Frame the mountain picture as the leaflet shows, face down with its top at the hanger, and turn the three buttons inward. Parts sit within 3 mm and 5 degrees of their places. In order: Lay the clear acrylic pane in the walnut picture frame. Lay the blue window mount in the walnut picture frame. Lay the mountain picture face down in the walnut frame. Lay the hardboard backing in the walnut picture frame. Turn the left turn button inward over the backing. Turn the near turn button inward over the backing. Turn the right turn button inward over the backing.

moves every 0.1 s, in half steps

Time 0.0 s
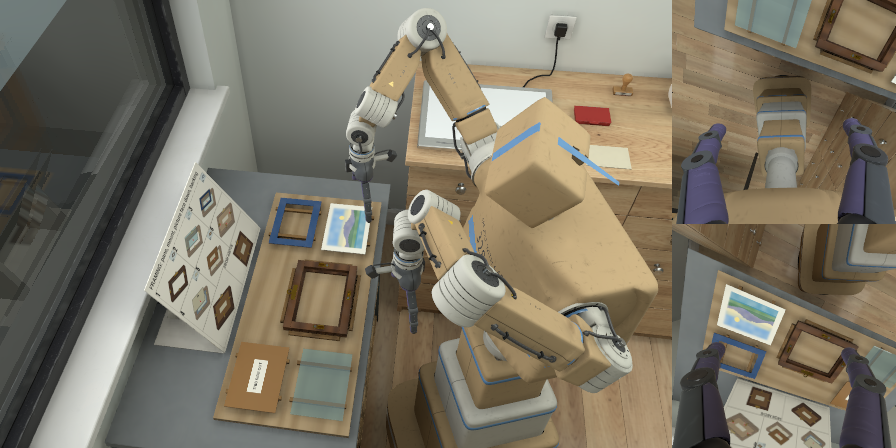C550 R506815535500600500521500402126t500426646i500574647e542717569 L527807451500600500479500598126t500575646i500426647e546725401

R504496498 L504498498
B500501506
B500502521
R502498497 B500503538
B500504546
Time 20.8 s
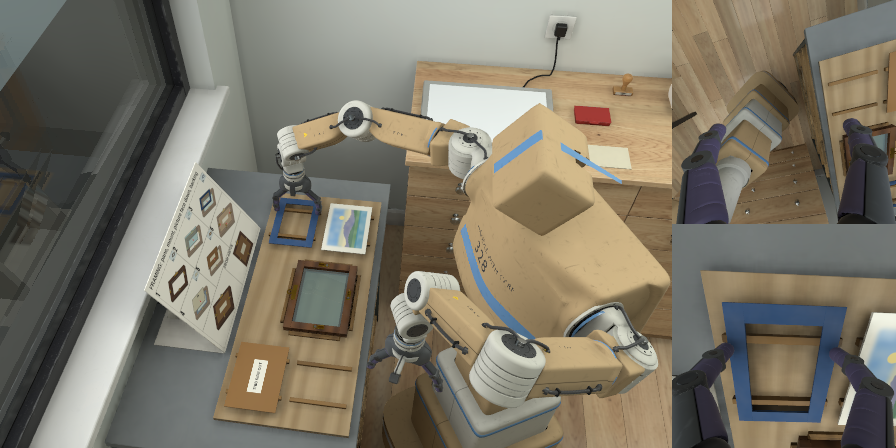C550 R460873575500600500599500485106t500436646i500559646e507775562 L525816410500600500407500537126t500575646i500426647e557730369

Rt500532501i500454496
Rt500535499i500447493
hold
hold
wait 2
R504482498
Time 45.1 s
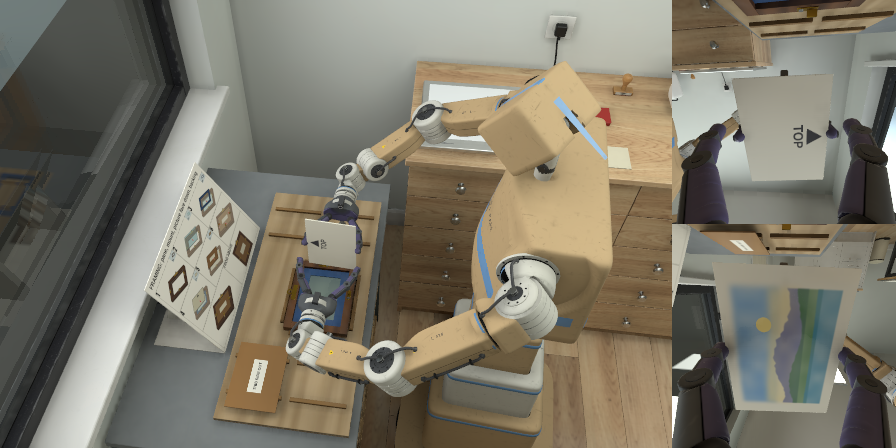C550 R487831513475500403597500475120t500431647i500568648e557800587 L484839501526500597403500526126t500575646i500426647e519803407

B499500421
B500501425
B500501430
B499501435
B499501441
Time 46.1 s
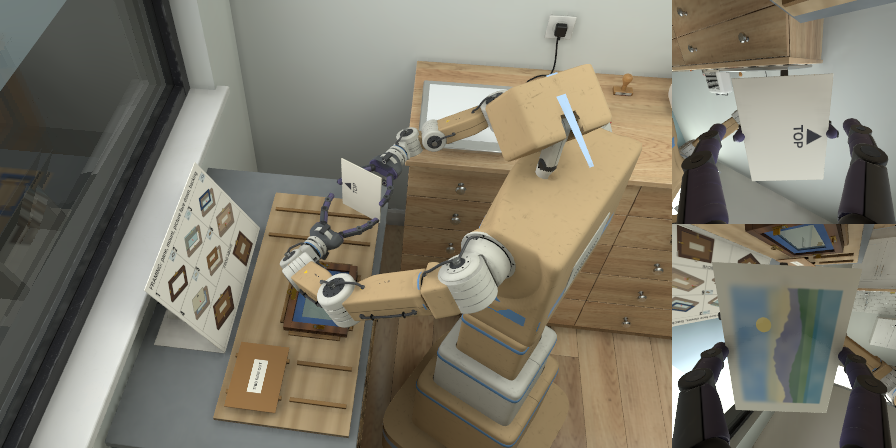C550 R508831555438500421579500438120t500431647i500568648e604800596 L500839545562500579421500562126t500575646i500426647e494803448

B500501487
hold
hold
hold
hold
L514498508501500498500
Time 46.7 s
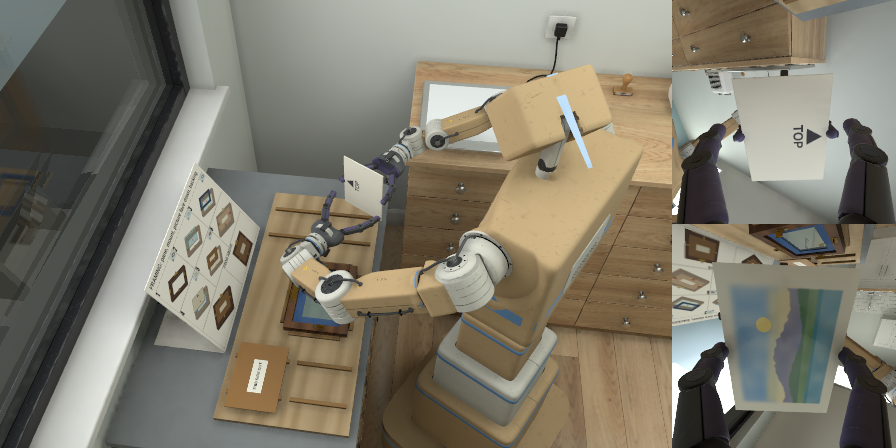C550 R509831556437500422578500437120t500431647i500568648e607800596 L501839547563500578422500563126t500575646i500426647e493804450

L524500521501498498500
L530498527501498498500
L528498526
L521496518
L515496514
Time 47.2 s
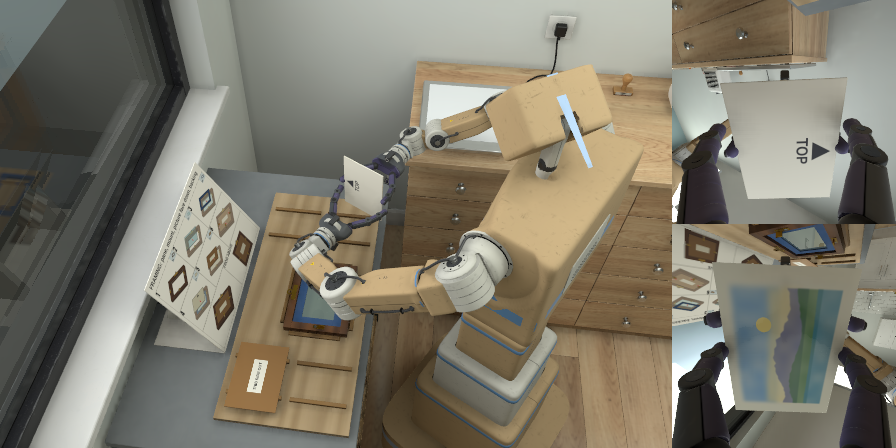C550 R509831556437500422578500437120t500431647i500568648e606800596 L506840552562499578422500562126t500575646i500426647e496805454

hold
hold
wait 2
Lt500495500i500505500
hold
Lt500495500i500505500
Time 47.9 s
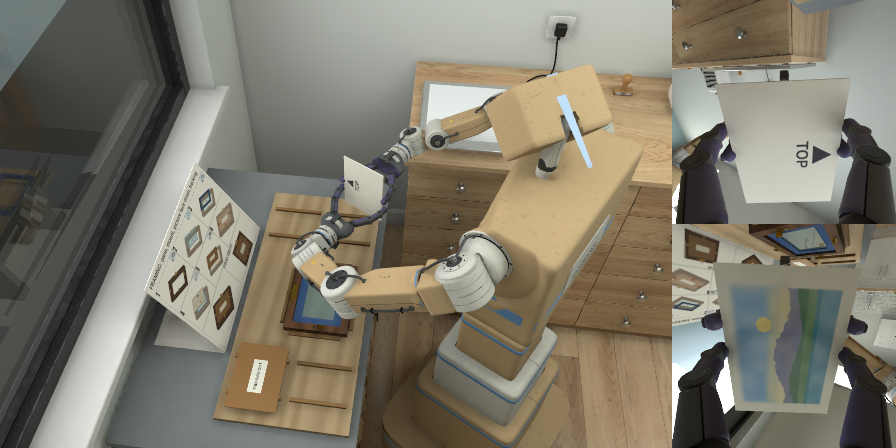C550 R509831556437500422578500437120t500431647i500568647e606800596 L507840554562499578422500562126t500572646i500429647e496806455

Lt500497502i500505502
Lt500488504i500520505
Lt500478505i500534505
Lt500474504i500538504
Lt500474504i500538503
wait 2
Rt500512503i500481504
Rt500499500i500500501
Rt500498500i500502500
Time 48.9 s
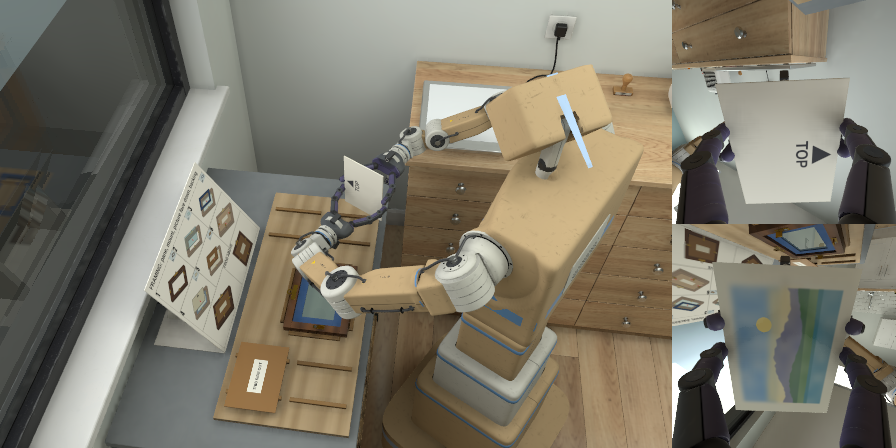C550 R509831556437500422578500437126t500428647i500571647e606800596 L507840554562499578422500562121t500569647i500432647e496806455

Rt500497500i500502500
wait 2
R509496504
R520496517
R534496535502500497500t500499500i500501500 L499496492
R548496549506502492500 L492496481497498500500
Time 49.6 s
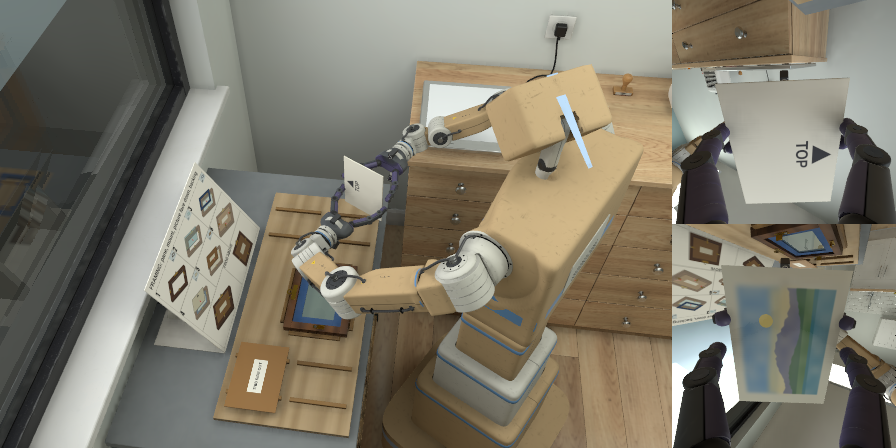C550 R512831560437501422578500437126t500426647i500572647e610799598 L507840553562499578422500562121t500569647i500432647e496806454

R551494548512504484500t500499499 L486498469490498503500
R542492534517506478500i500501499 L483502462485496506500
R534492525520508473500 L481502456477494510500
R533494522523508470500 L480504450470494513500
R534494521523508470500i500501500 L481506448469494514500
